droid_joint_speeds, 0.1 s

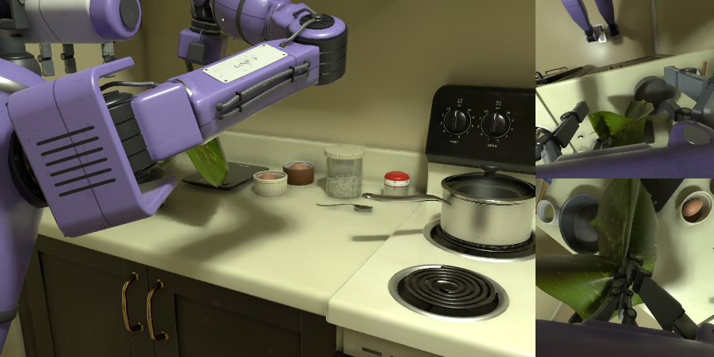R joints 125 54 -63 95 -70 93 50, 553 39 258, 0 24 -97, 41 -89 -22, 0. L joints 154 86 -77 125 -44 103 -102, 352 144 342, 0 0 -100, 0 100 0, 128. Torso joints 417. Camera -378 -715 452, 82 50 -29, 52 -86 -2

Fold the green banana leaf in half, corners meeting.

[0.09, 0.04, -0.12, 0.02, 0.04, -0.06, 1.00, 1.00, 0.00, -0.01, 0.00, 0.00, 0.00, 0.00, 0.01, 0.00, 0.001]
